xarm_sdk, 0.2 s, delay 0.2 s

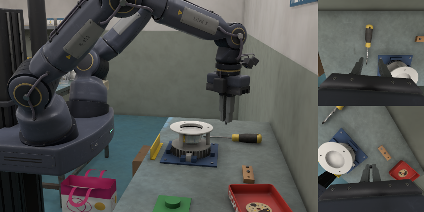R 562 -74 154, 1 0 -100, 81 -58 0, 8. L 569 156 140, 4 -1 -100, -10 -100 0, 44. Base. Camera 543 -1013 415, -17 95 -24, 98 18 0
right.set_servo_cartesian([562.3, -74.4, 154.4, 179.7, -0.2, 54.6])
right.set_gripper_position(58)
left.set_servo_cartesian([569.3, 155.9, 140.2, 179.8, -2.5, -5.7])
left.set_gripper_position(340)
base.move(0.0, 0.0, 0.0)

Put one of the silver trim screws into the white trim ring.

right.set_servo_cartesian([489.5, 3.5, 155.1, 180.0, -0.2, 54.6])
right.set_gripper_position(1)
left.set_servo_cartesian([592.1, 171.4, 110.3, 180.2, -3.1, -6.5])
